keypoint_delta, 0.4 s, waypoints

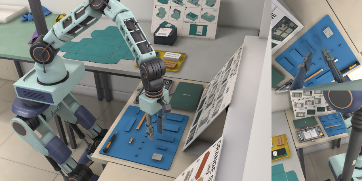R 13 805 880, -1 100 0, -70 0 -71, 38. Base. Camera 1642, -4 57 82, 100 8 0

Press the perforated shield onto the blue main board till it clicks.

R498512412485499512523500487
